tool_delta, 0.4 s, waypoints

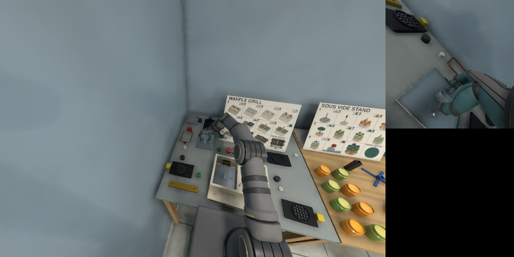R 85 671 559, 0 100 0, -97 0 22, 30, tips 13 18 105, 20 61 105, 6 61 105. Base. Camera 695, 0 71 70, 100 0 0

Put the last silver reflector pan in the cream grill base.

R500500504500500500499t500500500i500500500m500500500 B500500500
